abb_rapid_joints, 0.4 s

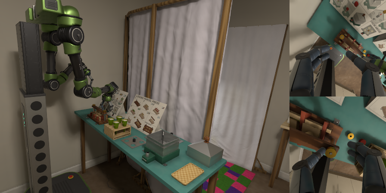R joints -21 8 85 38 -98 86, 456 -8 931, 2 -3 -100, 49 -87 4, 55, tips 0 -40 146, 12 33 147, -12 33 146. L joints 21 -11 142 43 -105 122, 391 255 1141, 16 1 -99, 56 -82 8, 41, tips 0 29 145, 12 -29 147, -12 -28 146. Torso joints 797. Base. Camera -300 -1357 1436, 66 72 -23, 75 -66 6
T_ROB_R: MoveAbsJ [-21.1,8.2,85.5,37.9,-97.9,85.7], vmax, fine, tool0;
T_ROB_R: g_MoveTo 55.0;
T_ROB_R: Set_thumb [0.0,-39.5,145.8];
T_ROB_R: Set_index [11.5,32.6,146.6];
T_ROB_R: Set_middle [-11.5,32.6,146.4];
T_ROB_L: MoveAbsJ [20.8,-11.2,141.5,42.8,-104.5,121.8], vmax, fine, tool0;
T_ROB_L: g_MoveTo 40.8;
T_ROB_L: Set_thumb [0.0,29.3,145.2];
T_ROB_L: Set_index [11.5,-28.8,146.5];
T_ROB_L: Set_middle [-11.5,-28.4,146.3];
Set_torso [796.7];
Set_base [0.0,0.0,0.0];

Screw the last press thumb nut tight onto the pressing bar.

T_ROB_R: MoveAbsJ [-16.9,8.4,85.3,37.7,-100.4,82.3], vmax, fine, tool0;
T_ROB_R: g_MoveTo 50.0;
T_ROB_R: Set_thumb [0.0,-34.5,145.8];
T_ROB_R: Set_index [11.5,32.9,146.6];
T_ROB_R: Set_middle [-11.5,32.7,146.3];
T_ROB_L: MoveAbsJ [21.0,-11.5,141.8,43.0,-104.6,121.7], vmax, fine, tool0;
T_ROB_L: g_MoveTo 40.5;
T_ROB_L: Set_thumb [0.0,29.4,145.2];
T_ROB_L: Set_index [11.5,-28.9,146.5];
T_ROB_L: Set_middle [-11.5,-28.3,146.4];
Set_base [0.0,-0.2,0.0];
